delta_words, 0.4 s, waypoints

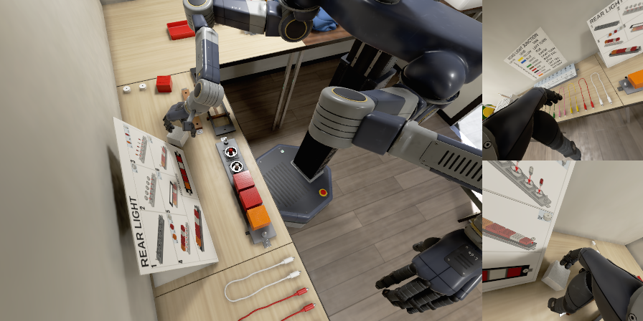R -182 706 513, 0 100 0, -95 0 30, 69, tips 15 4 124, 24 89 126, 7 89 125, -10 40 66, -22 39 60. L 332 493 48, 0 100 0, 79 0 61, 96, tips 15 12 123, 21 -106 124, 4 -106 125, -13 -107 122, -28 -104 102. Base. Camera 792, 4 87 49, 100 -4 0

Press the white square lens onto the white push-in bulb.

R left 29 down 19 away 23 cw 3 close 1t500500500i500500500m500500500r500500500l500500500 L right 0 tipaway 0 B499500500
